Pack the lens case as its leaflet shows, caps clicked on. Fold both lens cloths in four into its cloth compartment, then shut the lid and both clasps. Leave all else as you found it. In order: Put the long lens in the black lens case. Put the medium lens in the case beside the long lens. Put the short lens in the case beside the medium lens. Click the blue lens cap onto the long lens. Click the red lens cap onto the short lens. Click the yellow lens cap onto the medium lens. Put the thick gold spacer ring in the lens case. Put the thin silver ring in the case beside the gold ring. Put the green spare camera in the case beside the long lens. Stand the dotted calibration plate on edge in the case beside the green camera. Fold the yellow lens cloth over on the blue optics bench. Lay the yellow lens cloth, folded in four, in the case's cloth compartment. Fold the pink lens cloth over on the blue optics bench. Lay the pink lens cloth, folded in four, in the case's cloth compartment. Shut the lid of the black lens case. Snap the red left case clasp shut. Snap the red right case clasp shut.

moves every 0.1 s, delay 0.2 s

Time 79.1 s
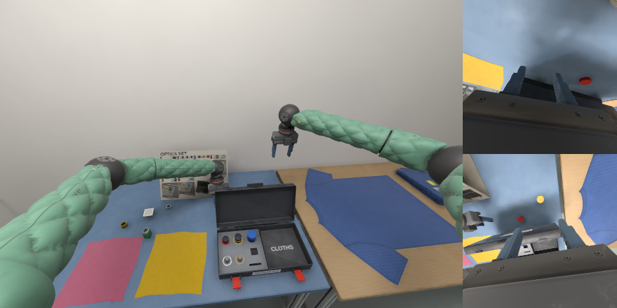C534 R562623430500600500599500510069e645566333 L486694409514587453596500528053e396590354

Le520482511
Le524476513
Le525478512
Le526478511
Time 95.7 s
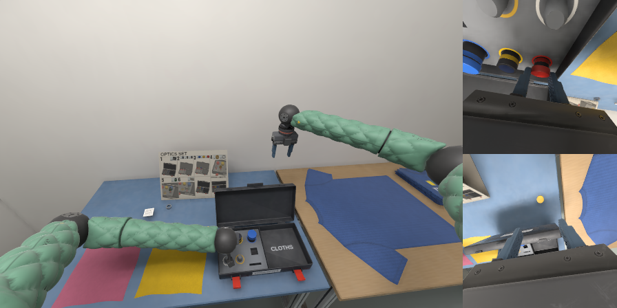C534 R562623431500600500599500510069e645567333 L493696366498584555400500496033e371625326

L499502499
hold
hold
L499502499
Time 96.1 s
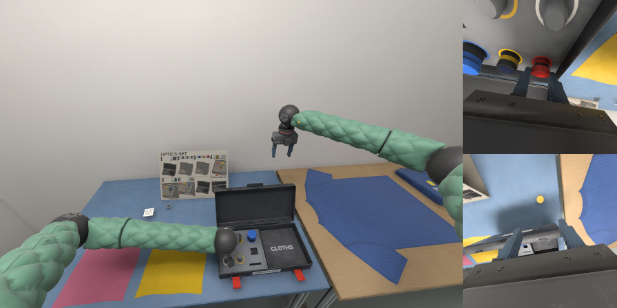C534 R562623431500600500599500510069e645567334 L493696366498583555400500496033e371625326

L499503499
L499504499
L499505499
L499505499
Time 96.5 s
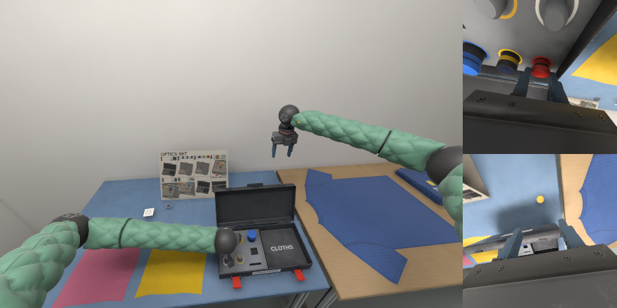C534 R562623431500600500599500510069e645567334 L493696366498583555400500496033e371625326

L499506499
hold
L499507500
hold
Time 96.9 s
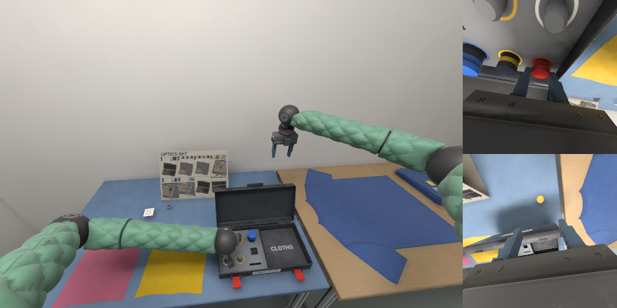C534 R562623431500600500599500510069e645567334 L493697366498583555400500496034e371626326

hold
hold
L499504500
L499502500
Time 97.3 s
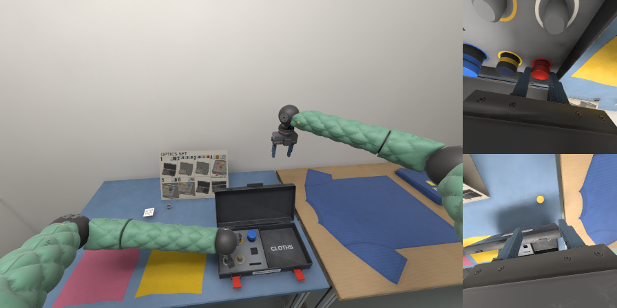C534 R562623431500600500599500510069e645567334 L493697366498583555400500496033e371626326

L499500499
L499498499
L499496499
L499494499e500495504
hold
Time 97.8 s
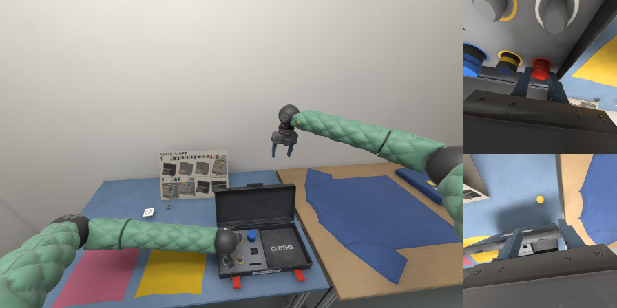C534 R562623431500600500599500510069e645567334 L493697366498584555400500496033e371626325

L499497499
hold
hold
L499500499
L499502499
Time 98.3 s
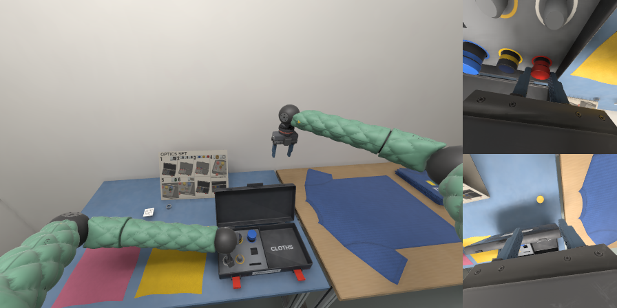C534 R562623431500600500599500510069e645567333 L493696366498584555400500496033e371625326

L499503499
L499502499
L499501499
hold
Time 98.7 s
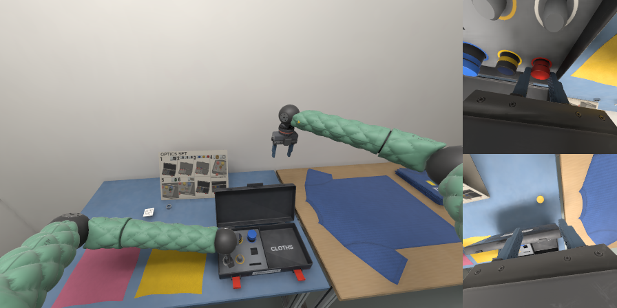C534 R562623431500600500599500510069e645567333 L493697366498584555400500496033e371625326

hold
L499500499500500500510
L499500499500500500508
hold
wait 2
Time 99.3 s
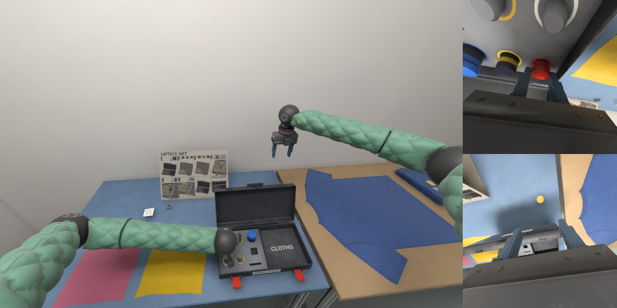C534 R562623431500600500599500510069e645567334 L493697366498584555400500496034e371625326

hold
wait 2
Re493496506
Re493482507
Re493472507
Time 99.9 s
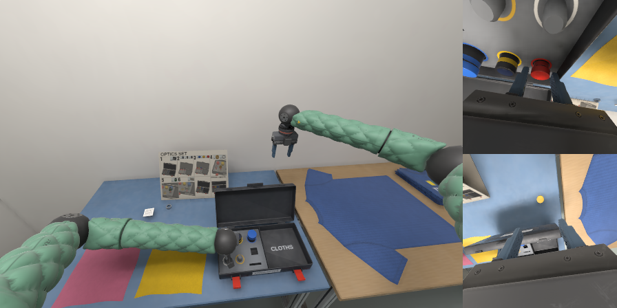C534 R562623431500600500599500510069e645567333 L493697366498584555400500496041e371625326

Re491468507 Le502499502
Re490466507
Re488470508
Re487471508
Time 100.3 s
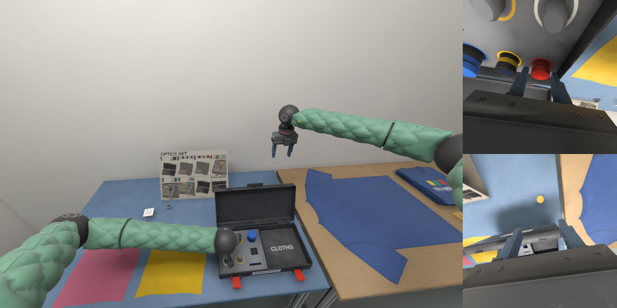C534 R562623431500600500599500510069e645555334 L493697366498584555400500496041e371625326

Re485468508
Re483468508
Re482471508
Re480473509
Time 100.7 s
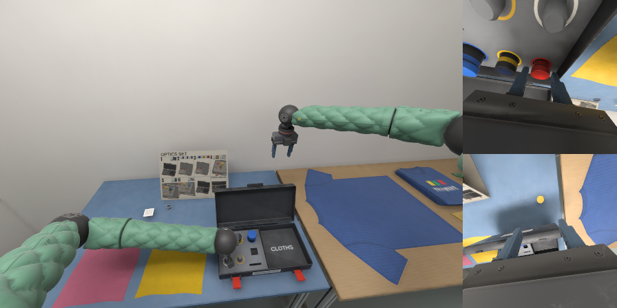C534 R562624431500600500599500510069e642541335 L493697366498584555400500496041e371625326

Re478472509
Re476471509
Re475473509
Re473473509 L500499499
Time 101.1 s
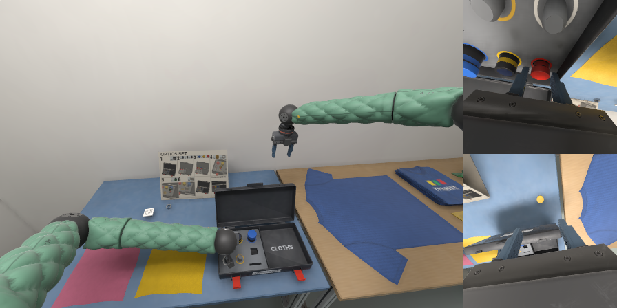C534 R562623431500600500599500510069e637527335 L493697366498584555400500496041e371625326

Re472476509
Re470475509
Re470479509
Re478489508
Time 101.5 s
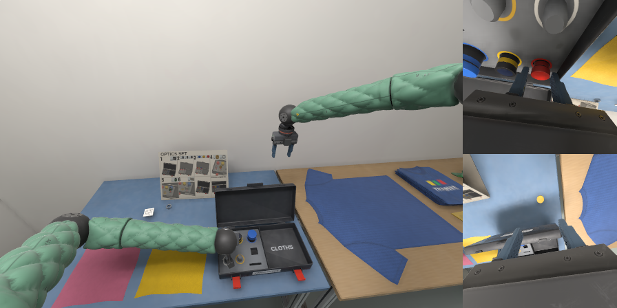C534 R562623431500600500599500510069e630513336 L493697366498584555400500496041e371625326

hold
hold
hold
R500503499499500500500 L500490495
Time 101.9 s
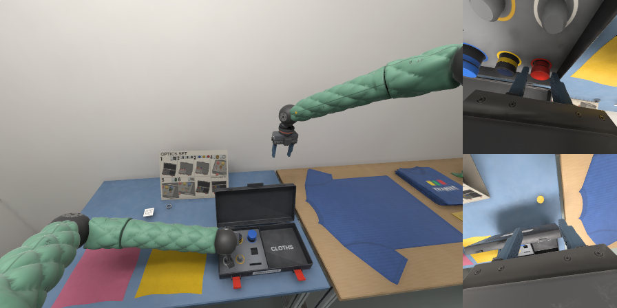C534 R562623431500600500599500510069e623504336 L493697366498584555400500496041e372625326

R500508500e498524512 L498480491499500499500
R499515501498499500500e501534514 L490471489498500499500
R500519502497500500497e502540515 L480469490496500500503
R500522503497500499500e501544516 L468476495494499500500
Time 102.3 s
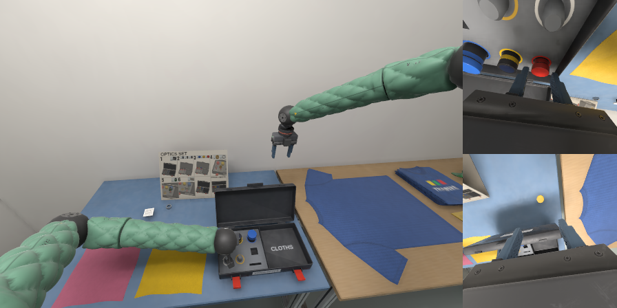C534 R562625431500600499599500510069e623507337 L493694364498584554400500496041e370624326

R500523503497500499500e501545515 L457486502492499500505
R500522503497500500500e499544514 L452492505491499499500
R499522502497500500500e498544513 L452492506491499499500
R500522502497500499500e496542512 L452493505491499500500
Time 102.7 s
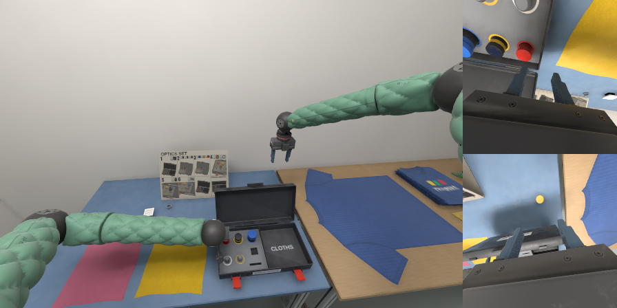C534 R562634432501600495599500511066e626520341 L481685362498588548400500496046e358616322

R500522502497500500497e495543512 L452492506491499500503
R501522503497500500500e494544511 L452493506491499500500
R502524502497500500500e492543511 L452493507491499500500
R501522502497500499500e487533511 L452495507492499500500
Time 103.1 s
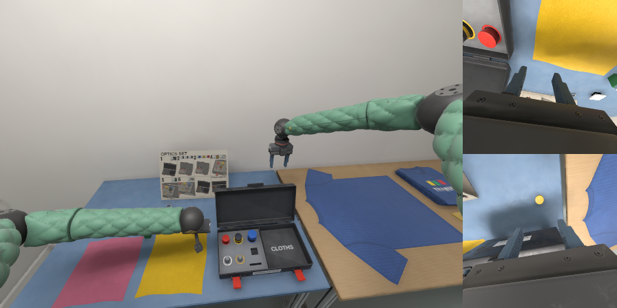C534 R562643434501599490599500511066e628534344 L462682365498593536400501494049e343605313

R501522503497500499497 L452497508493499500500
R500522502497500500500 L452501508494499499500
R501522502497500500500 L454503509495499499500
R501522502497500500500 L453504509496499500500e486486484
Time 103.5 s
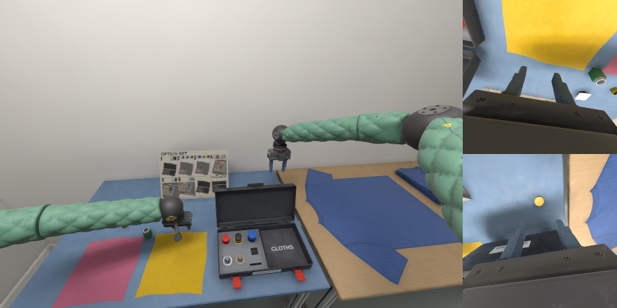C534 R563653436502599485599500511060e626546346 L441680368498597525400500493049e331595302

R501522500 L454504509496499500500e488486486
R502523499498500500500 L454504510496499500500e490489487
R502523498499500499497 L453503510496500500500e491491487
R501523498499500500497 L453504510496500500500e493494489
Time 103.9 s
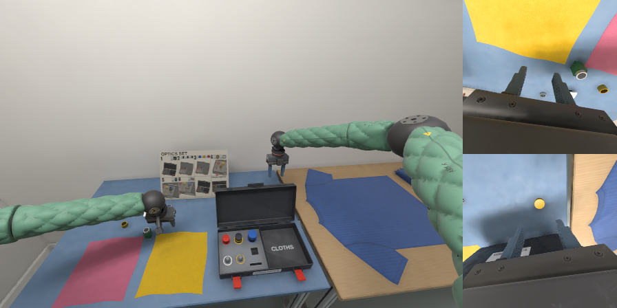C534 R563663437502598481599500511060e623553349 L423683372499598519400501492049e324588293

R501522497500500500500 L453503510496499500500e494493491
R501522496 L455504510496499500500
R501522495 L453503510496499500503
R501523495 L453504509496500500500
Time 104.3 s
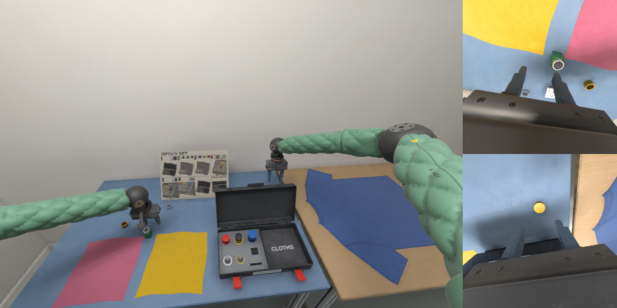C534 R563673436502598479599500511057e620559350 L403685377500599513400501491049e320584286

R501523495 L453504509497500500500
R501521495 L455504509497500500500
R501522494 L454503510496499500500e501499503
R501523495 L453503510496499500500e502499506
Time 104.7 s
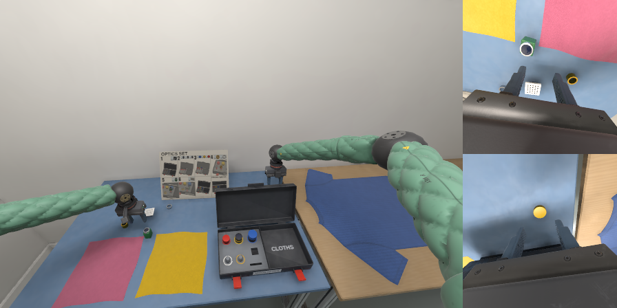C534 R563683435502598479599500511057e619565350 L384687381500600507400501490052e317582281

R501521495 L456503510496499500500
R501517495 L465503506
R501509497e486512505 L478500504498500501500
R501503498 L491499500
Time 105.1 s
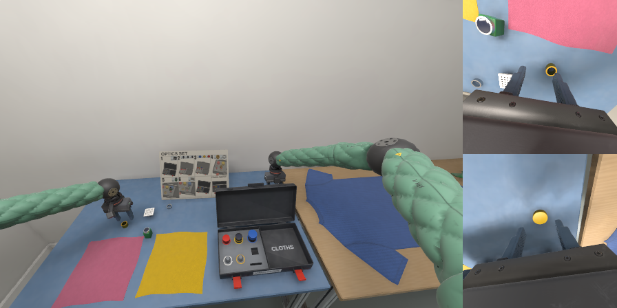C534 R563692433502598479599500511057e618571351 L365689386501600501401501489052e316580280

hold
hold
L501498499
hold
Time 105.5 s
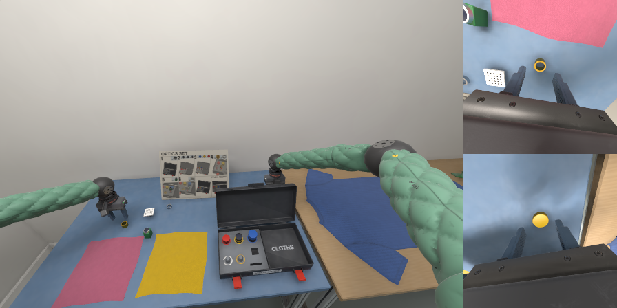C534 R564695432502598479599500511057e617572351 L359690387500600499401500489052e316580279

R501499499
L501498499
L502497499
hold
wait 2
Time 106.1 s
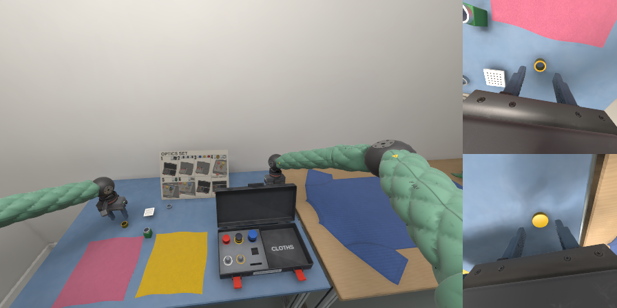C534 R564695433502598479599500511057e617572351 L359690387500600499401500489052e316580279

R501502498 L500503500
R501505496 L500508500500500500496
R501510495 L500514501
R501513494500500500497 L500517501501500500494
R502515493 L500519502
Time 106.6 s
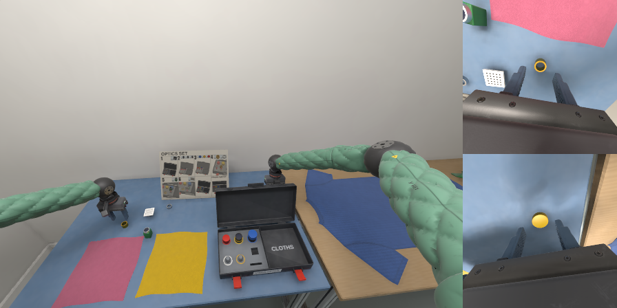C534 R564696432502598479599500511057e617573351 L359691387500600499401500489052e317580280

R502514493 L500519501
R502514493 L500520501
R501514493 L499519501
R501510494 L500514501
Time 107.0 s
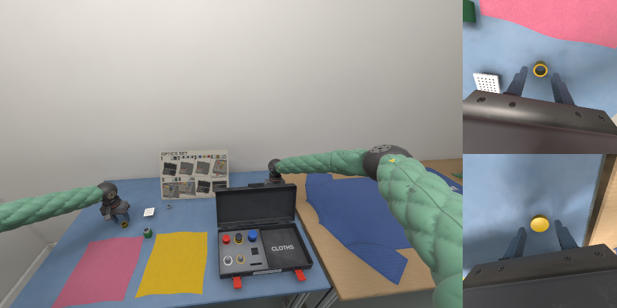C534 R564703430502598479599500511054e617576350 L359700388500600500401500489046e318584282

R501505496 L501509500500500500497
R501501498
L501499499
hold
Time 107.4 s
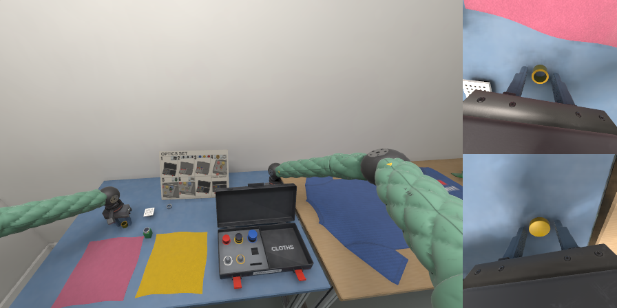C534 R564707428502598479599500511054e617579350 L358707389500600500401500489043e320587284

hold
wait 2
R501498499501500500471 L501498499500500500475
hold
R501498499500500500500
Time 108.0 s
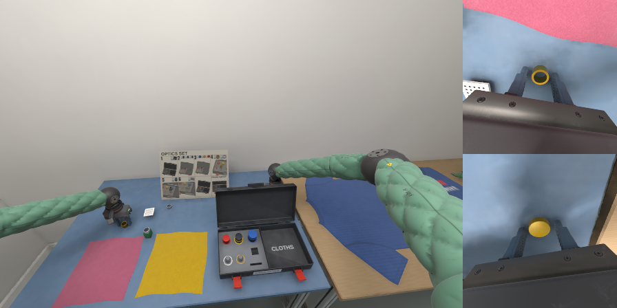C534 R564708428502598479599500511054e617579350 L358707389500600500401500489043e320588285

hold
hold
hold
hold
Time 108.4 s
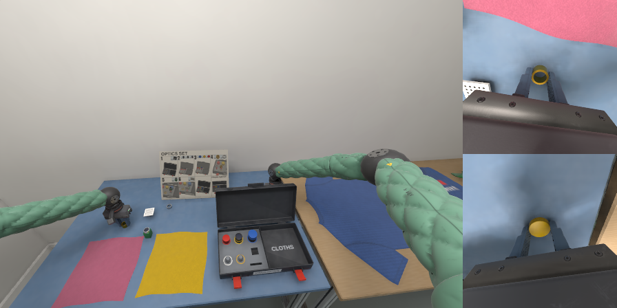C534 R564708428502598479599500511038e617579350 L358707389500600500401500489029e320588285

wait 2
R501489502
R501479506
R500464510e493489505
R500457511e493484505
R501450511e494480506
R501451509e495480504 Le505502509
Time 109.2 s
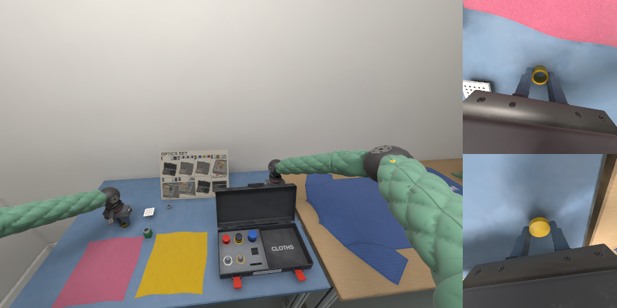C534 R564701430502598479599500511038e617575350 L358707389500600500401500489029e320588285

R500449508
R500450506
R501449504
R501450502
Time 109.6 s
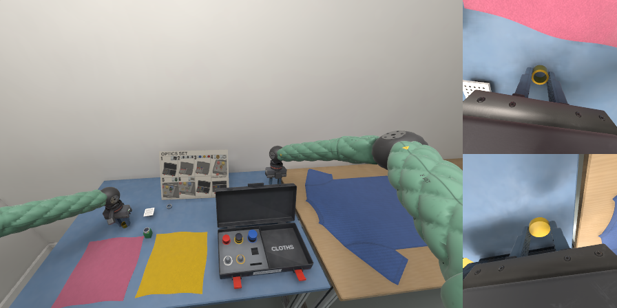C534 R564681435502598480599500511038e620563350 L358707389500600500401500489029e320587285

R500448500e497477501
R499450497
R498450495
R497450491
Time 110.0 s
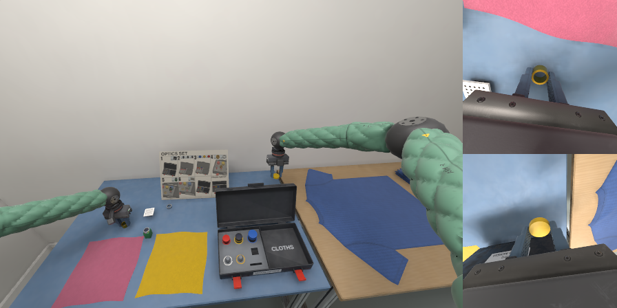C534 R563660436502598480599500511038e623552348 L358707389500600500401500489029e320587285

R494456481e503478496
R490464472
R486476463
R483488457
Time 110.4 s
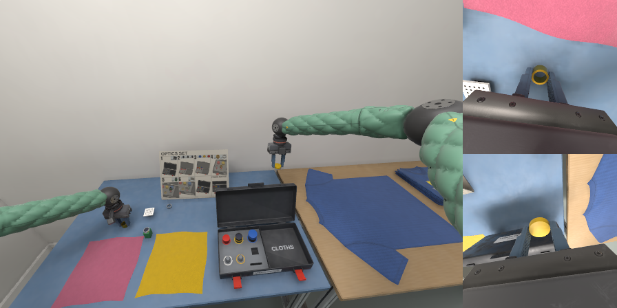C534 R561641433502598480599500511038e628540345 L358707389501600500401500489029e320587285

R481495454e506495495
R481498454e503495497
R481499453e503496497
R481499453e502497498
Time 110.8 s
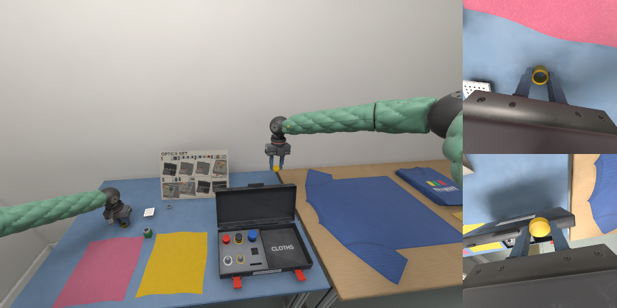C534 R555635417503598480599500511038e634534340 L358707389500600500401500489029e320587285

R481499453e501499499
R481498454e500499500
R482499453e498499501
R481500453e497499502
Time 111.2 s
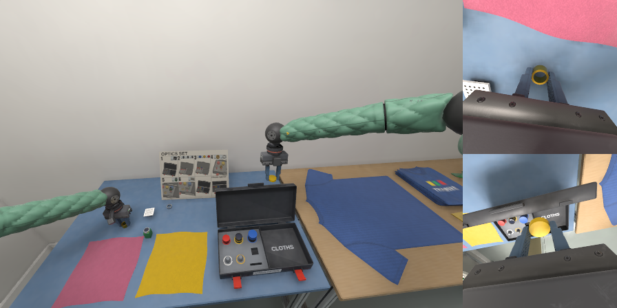C534 R546634398503598480599500511038e638530337 L358707389501600500401500489029e320587286

R479503454e495501504
R478506458e490503508
R474514462e484506513
R472521469
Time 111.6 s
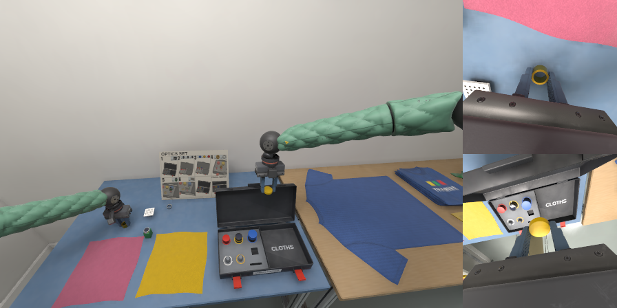C534 R538635380503598480599500511038e639528336 L358707389500600500401500489029e320587286

R470529478
R470534486
R470537491e465527525
R471538492e466527523
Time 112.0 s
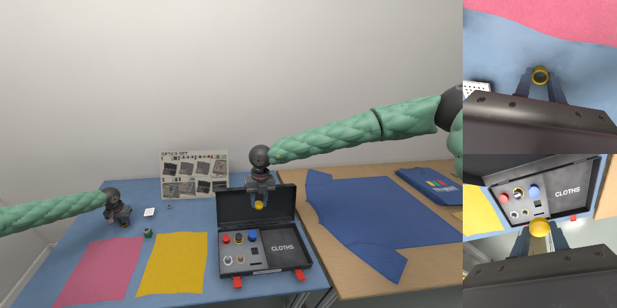C534 R527644367503598479599500511038e632531342 L358707390500600500401500489029e320587286

R474539494e466528521
R479540497e469531518
R486543503e473534515
R492544506e477536512
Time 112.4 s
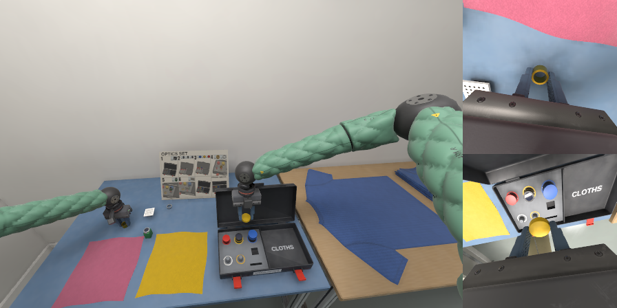C534 R515660364503598479599500511038e619540350 L358707389500600500401500489029e321587286

R497534506e484528508 L501498499
R500521504
R500509501
hold
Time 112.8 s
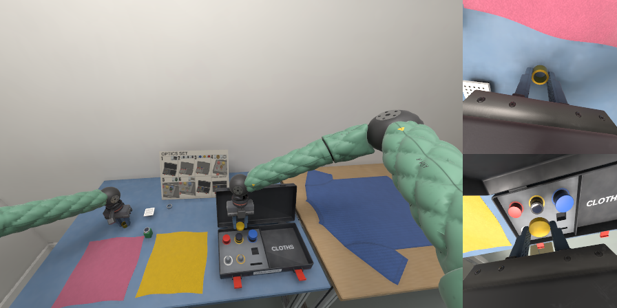C534 R510677366503598479599500511038e612552354 L358707389500600500401500489029e321587286

hold
hold
R501502499
R501506499
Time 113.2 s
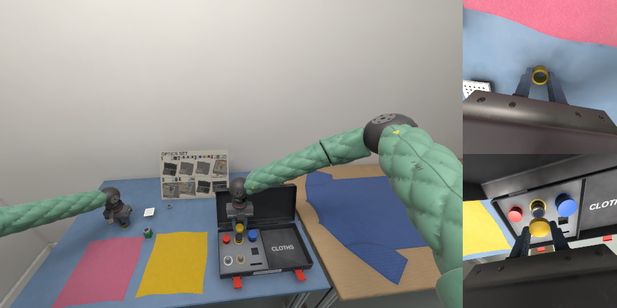C534 R510680367502598479599500511038e611553355 L358707389500600500401500489029e321587285

R501511498
R501513498
R501515497
R501515498
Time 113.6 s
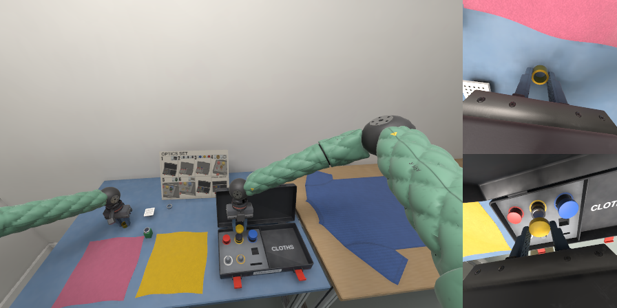C534 R510682367502598479599500511038e610555355 L358707389500600500401500489029e321587286

R501516497
R501514498
R501510498e490511503
R500506498
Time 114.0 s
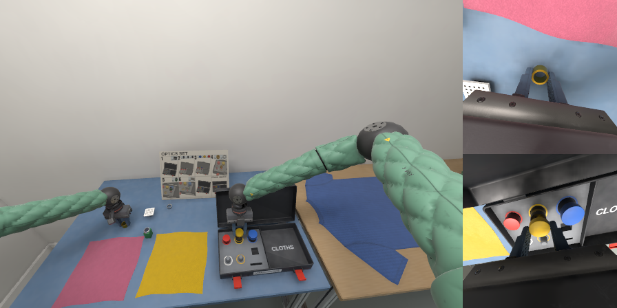C534 R510689366502598479599500511038e609560355 L358707389500600500401500489029e321587286

R500502498
hold
R501499499
hold
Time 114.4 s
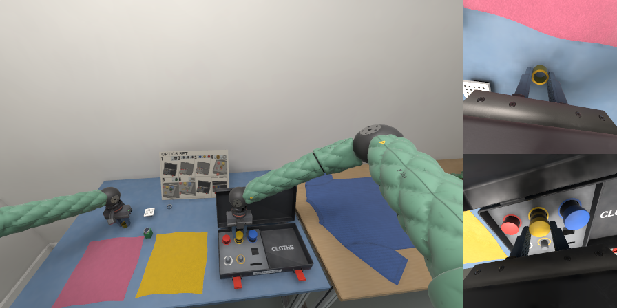C534 R510693365502598479599500511038e607562356 L358707389500600500401500489029e321587286

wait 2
R501499500
R501500500
R500501499
R500501499
R501501499
